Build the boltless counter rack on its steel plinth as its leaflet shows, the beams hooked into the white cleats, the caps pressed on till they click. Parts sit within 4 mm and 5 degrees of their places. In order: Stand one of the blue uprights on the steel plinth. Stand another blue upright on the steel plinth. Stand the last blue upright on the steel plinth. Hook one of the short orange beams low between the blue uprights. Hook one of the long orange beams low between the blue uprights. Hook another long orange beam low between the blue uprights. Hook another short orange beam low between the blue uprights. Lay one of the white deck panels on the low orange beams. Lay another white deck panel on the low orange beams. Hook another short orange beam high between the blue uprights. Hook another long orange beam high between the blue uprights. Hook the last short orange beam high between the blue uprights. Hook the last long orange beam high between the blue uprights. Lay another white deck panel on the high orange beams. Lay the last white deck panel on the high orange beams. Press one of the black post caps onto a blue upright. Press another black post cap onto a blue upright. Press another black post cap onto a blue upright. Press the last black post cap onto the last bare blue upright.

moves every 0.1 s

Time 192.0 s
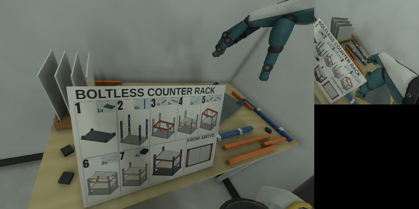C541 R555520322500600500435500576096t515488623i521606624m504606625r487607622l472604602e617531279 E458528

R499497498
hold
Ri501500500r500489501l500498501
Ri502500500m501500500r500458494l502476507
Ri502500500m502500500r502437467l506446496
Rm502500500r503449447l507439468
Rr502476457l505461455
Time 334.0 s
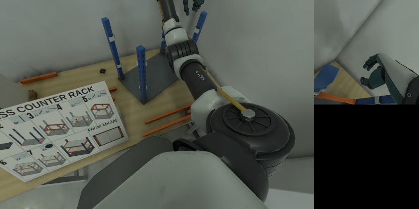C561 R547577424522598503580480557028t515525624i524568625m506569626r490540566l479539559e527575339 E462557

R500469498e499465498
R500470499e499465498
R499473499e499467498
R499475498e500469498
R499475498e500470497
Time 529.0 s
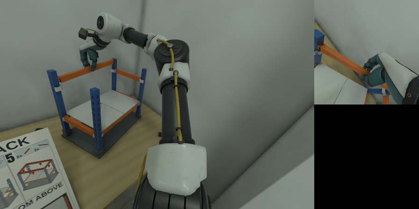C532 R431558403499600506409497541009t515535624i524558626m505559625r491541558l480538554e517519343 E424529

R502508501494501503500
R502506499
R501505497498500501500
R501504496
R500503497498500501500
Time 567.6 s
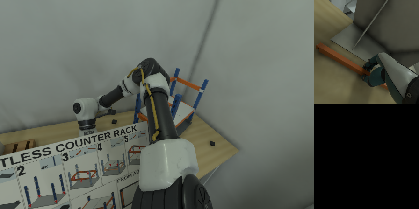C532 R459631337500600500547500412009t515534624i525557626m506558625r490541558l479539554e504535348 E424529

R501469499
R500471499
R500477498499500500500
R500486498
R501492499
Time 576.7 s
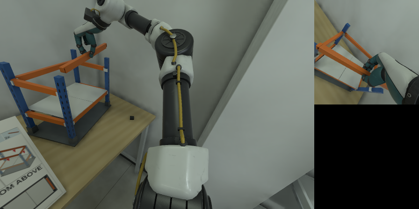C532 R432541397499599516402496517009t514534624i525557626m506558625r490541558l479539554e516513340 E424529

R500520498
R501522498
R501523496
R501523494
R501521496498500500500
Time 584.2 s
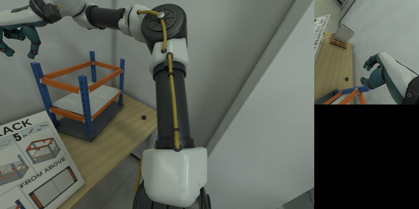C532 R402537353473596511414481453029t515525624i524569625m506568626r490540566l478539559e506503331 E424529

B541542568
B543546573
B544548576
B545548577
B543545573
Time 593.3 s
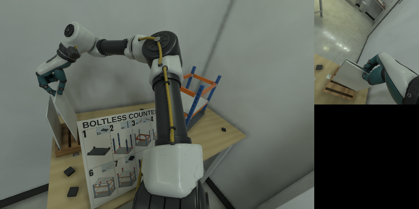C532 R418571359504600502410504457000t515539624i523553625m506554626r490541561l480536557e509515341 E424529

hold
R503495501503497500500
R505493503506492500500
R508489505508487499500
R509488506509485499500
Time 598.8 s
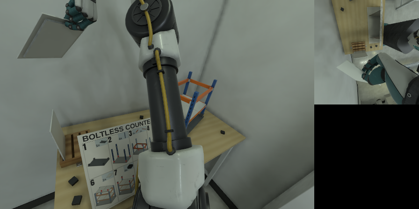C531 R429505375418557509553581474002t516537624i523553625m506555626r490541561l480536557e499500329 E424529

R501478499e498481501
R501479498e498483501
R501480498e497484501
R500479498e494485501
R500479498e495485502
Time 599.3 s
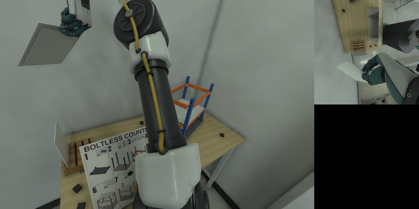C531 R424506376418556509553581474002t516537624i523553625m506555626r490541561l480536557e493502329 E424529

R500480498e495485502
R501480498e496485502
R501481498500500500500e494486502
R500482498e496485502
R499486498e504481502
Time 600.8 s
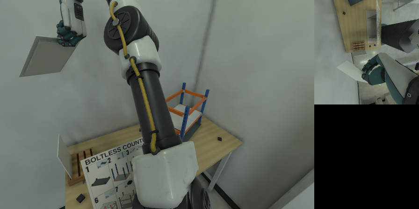C530 R418510378419557509554580474002t516537624i523553625m506555626r490541561l480536557e489504331 E424529

B481483471
B477480465
B473476459
B470474454
B466472450
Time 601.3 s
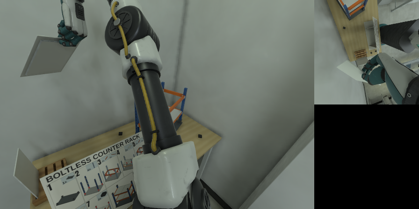C530 R418510378418557509553581474002t516537624i523553625m506555626r490541561l480536557e492503332 E424529

B465471447
B464469445
B464469445
B464469445
B465471447
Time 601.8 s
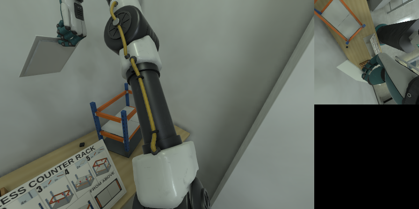C530 R417510378418557509553580474002t516537624i523553625m506555626r490541561l480536557e492503331 E424529

B467473451
B470474455
B474477459
R499499498500500500500 B477480465
R499499498 B481484471
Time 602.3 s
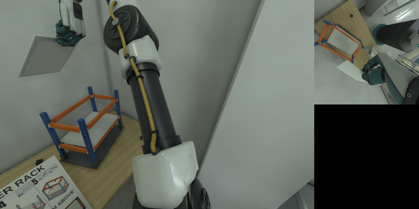C530 R417510377418557509553581474002t516537624i523553625m506555626r490541561l480536557e487503330 E424529

B486488479
B492492486
hold
hold
hold
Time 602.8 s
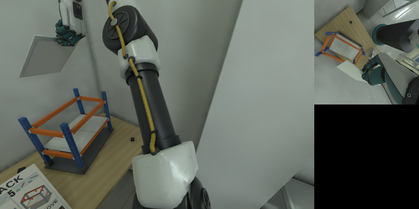C530 R417509377418557509554580474002t516537624i523553625m506555626r490541561l480536557e486503330 E424529

hold
hold
hold
hold
hold
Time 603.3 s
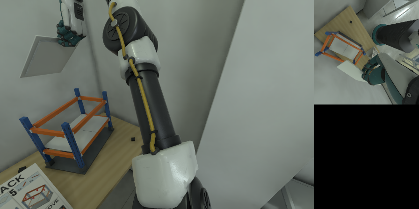C530 R417510378418557509554580474002t516537624i523553625m506555626r490541561l480536557e487504330 E424529

hold
R499508504501501500500
R497519512502501501500
R494533520504501501500
R492540523505501501500
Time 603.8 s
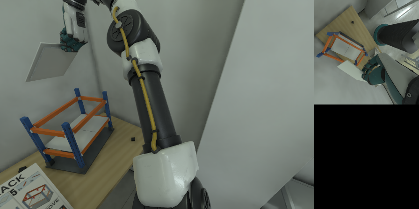C530 R416517382418557511553581475002t516537624i523553625m506555626r490541561l480536557e489505332 E424529

R491547522506501501500
R489550518507500502500
R488552513508498503500
R487553508508496503500
R487551501507495504500
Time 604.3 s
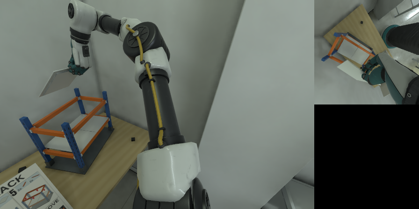C530 R410539391417554515552584484002t516537624i523553625m506555626r490541561l480536557e496510338 E424529

R487545496507495505500
R490534492506495505500
R493523492504496504500
R497511493502497503500
R499503496
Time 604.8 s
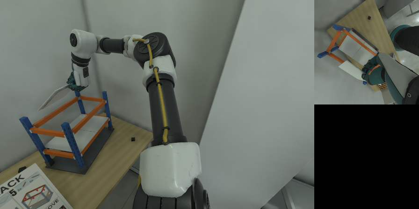C530 R404558389413547513547588496002t516537624i523553625m506555626r490541561l480536557e501515342 E424529

hold
hold
R501498498
hold
hold
R499506493499499501500
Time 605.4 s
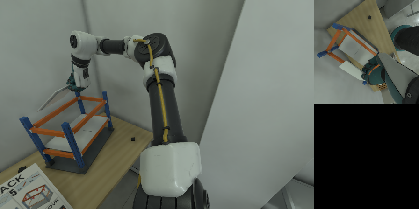C530 R404558389413547513547588496002t516537624i523553625m506555626r490541561l480536557e501515342 E424529

R496514488498497501500
R494521485497496501500
R495520486498496501500
R496515488
R498510490499499501500
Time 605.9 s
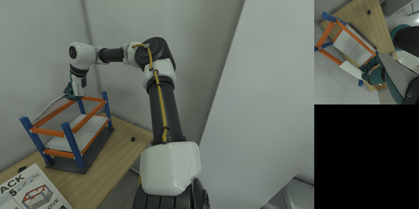C530 R401568383412547507546588495002t516537625i523553625m506555626r490541561l480536557e501517343 E424529

R499504493
R500501496
R501499498
hold
hold
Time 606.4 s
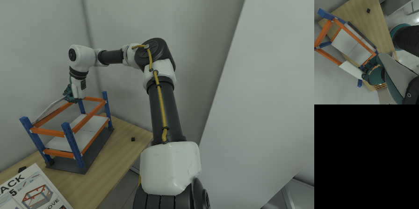C530 R401569382412547506546588495002t516537625i523553625m506555626r490541561l480536557e501518344 E424529

R501497498
hold
hold
hold
R501501497
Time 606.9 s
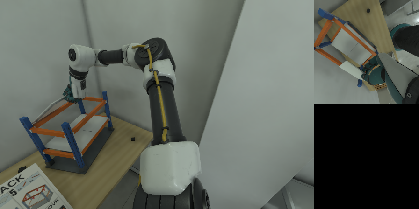C530 R401569382412547506546588495002t516537625i523553625m506555626r490541561l480536557e501517343 E424529

R502505497
R505510496
R509513497
R513515497500499501500
R514518497501499500500
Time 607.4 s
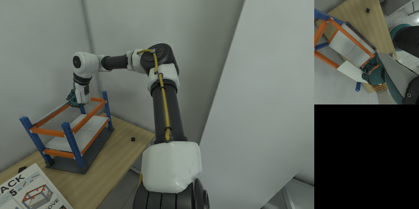C530 R404576381411546506546589495001t516538624i523553625m506555626r490541561l480536557e505521346 E424529

R514519497
R513521496
R512521496
R511522496501500500500
R508520496
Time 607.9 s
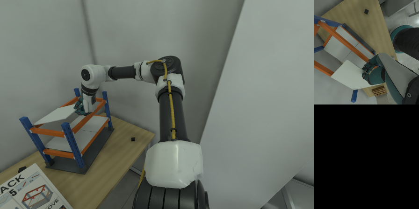C530 R409587380412546506546589496000t516539624i523554625m506554625r490541561l480536557e511529349 E424529

R507518495
R504511496500501499500m500494497
R503504497
Ri499493497
hold
R501498499
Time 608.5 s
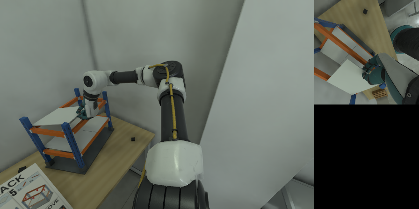C530 R411591380412547507547588496000t516540624i524554625m506554626r490541561l480536557e513533350 E424529

hold
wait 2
Rt498489500i500505501m501505500
Rt498486501i499505500
Rt498482502i499505501m501505500
Rt498482501i499505500m502505499l500500501
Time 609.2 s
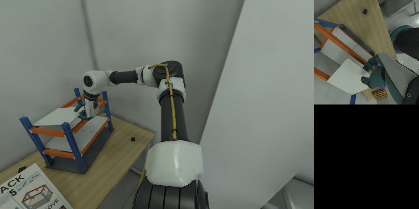C530 R411591380412547507547588496020t514525625i523560626m507560626r490541561l480536557e513533350 E424529

Rt497484499i501505500m502505499
Ri503505500m501505499
Rt499496499i504504500m500505499
Ri504504499m499506499
Ri503502499m498507500
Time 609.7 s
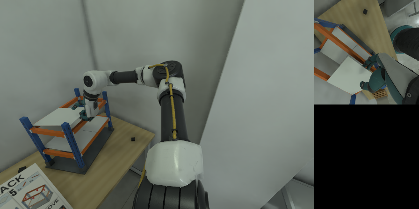C530 R411591380412547507547588496041t512513624i527568626m508569624r490541561l480536557e513533350 E424529

Ri500497499m498509502
Ri498493499m500510502
Rm502510501
Rm502508500
Ri499498499m502508500
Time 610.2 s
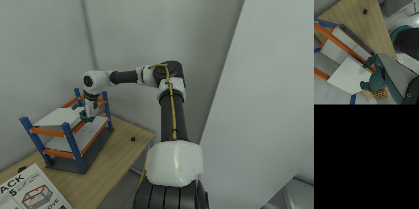C530 R411591380412547507547588496045t512513624i527564625m509583626r490541561l480536557e513533350 E424529

Rm501508499
R500499499500500498500
R500500499500500494500
R499502499500500489500m500501500
R498503498499500485500
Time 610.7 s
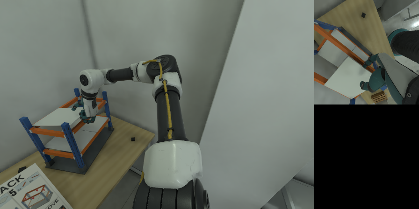C530 R410593380417555507555583495049t512513624i526564624m510591625r490541561l480536557e508528349 E424529

R496503499499500483500
R496504499499500482500
R496504499499500483500
R497504499499500484500
R498503499499500486500
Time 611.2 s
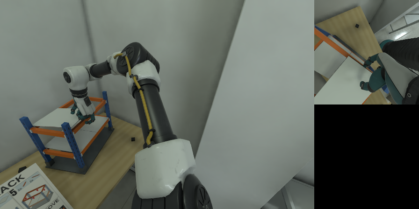C530 R409596380436576505576564494049t512513624i526564624m510591625r490541561l480536557e489521343 E424529

R500503498499500489500
R501502498499500492500
R504501498500500495500
R505500498
R507502498500500499500
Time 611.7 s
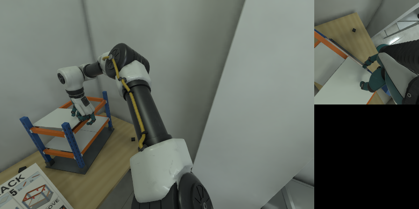C530 R410598380444583505582556493049t512513624i526564624m510591625r490541561l480536557e482521340 E424529

R506503498
R505505498
R505503498m499500500
R508499497t500499500m497500500
R511491497m496500500
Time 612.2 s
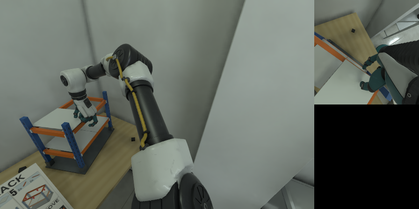C530 R413600379444583504583556493049t512512624i526563624m508591625r490541561l480536557e484522341 E424529

R512484497m496500500
R511480497
R510479497
R509483497
R506489498
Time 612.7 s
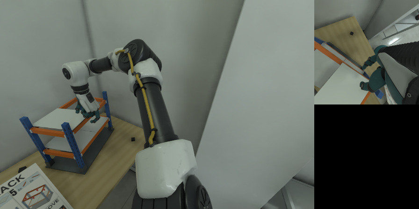C530 R418592379444583504583556493050t512512624i526563624m504591625r490541561l480536557e490519342 E424529

Rt499499500
R501497499
hold
hold
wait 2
R494505499
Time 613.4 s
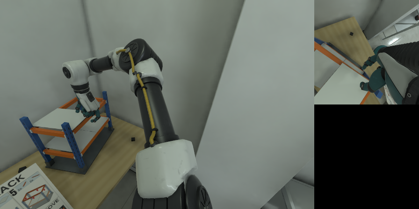C530 R418592379444583504583556493050t511511624i526563624m504591625r490541561l480536557e491519342 E424529

R487513500
R484517501
R485514501
R489507501
R493502500
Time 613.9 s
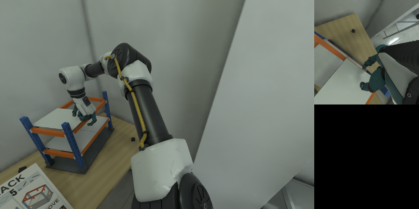C530 R411599380445583504583556493050t511511624i526563624m504591625r490541561l480536557e482521341 E424529

R497498499
hold
R505495498
R510492497
R515487496
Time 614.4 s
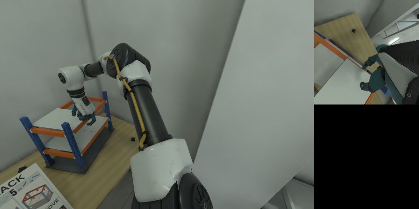C530 R412598380444583504583556493050t511511624i526563624m504591625r490541561l480536557e483521341 E424529

R517484496
R515485497
R512488497
R507492497
R504495498
